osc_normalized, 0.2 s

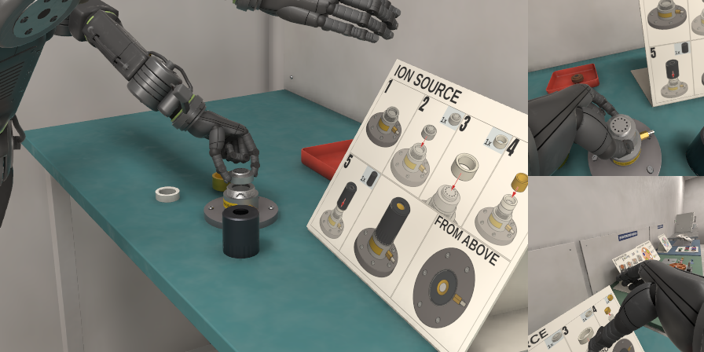R 514 -285 388, 80 16 -58, 36 -90 24, 81, tips 13 -10 103, 18 89 104, 3 90 105, -11 90 102, -24 88 86. L 501 66 75, 8 -55 -83, -99 -15 0, 23, tips 13 -14 104, 12 -63 105, 5 -38 53, -8 -35 47, -19 -36 43. Base. Camera 47 -1139 575, 35 86 -37, 92 -38 0

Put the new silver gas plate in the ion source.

[0.000, 0.000, 0.000, 0.000, 0.000, 0.000, -1.00, 0.000, 0.000, 0.000, 0.000, 0.000, 0.000, 0.000, 0.000, 0.000, 0.000, 0.000, 0.000, 0.000, 0.000, 0.000, -0.005, 0.003, -0.036, 0.000, 0.000, 0.000, 0.80, 0.000, 0.000, 0.000, 0.000, 0.000, 0.000, 0.000, 0.000, 0.000, 0.000, 0.000, 0.000, 0.000, 0.000, 0.000, 0.000, 0.000, 0.000]
